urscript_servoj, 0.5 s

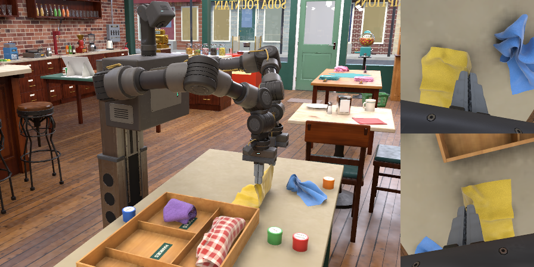R joints 101 3 -121 78 -62 17 69, 574 -75 127, -1 0 -100, -99 -13 1, 2. L joints 102 13 -120 91 -62 11 85, 547 133 125, 0 0 -100, 99 13 0, 2. Torso joints 764. Base. Camera 1060 -1307 657, -49 83 -26, 86 51 0
servoj([1.7630, 0.0555, -2.1188, 1.3696, -1.0747, 0.2977, 1.2011]) # right
rq_move(251) # right
servoj([1.7731, 0.2317, -2.0946, 1.5922, -1.0886, 0.1901, 1.4821]) # left
rq_move(251) # left
set_torso([0.764])
set_base([0.000, 0.000, 0.0000])

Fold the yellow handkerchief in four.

servoj([1.7679, 0.0694, -2.1311, 1.4581, -1.0480, 0.2581, 1.2665]) # right
rq_move(246) # right
servoj([1.7628, 0.2487, -2.0881, 1.6683, -1.0887, 0.1440, 1.5333]) # left
rq_move(255) # left
set_torso([0.763])
set_base([0.000, 0.000, -0.0001])
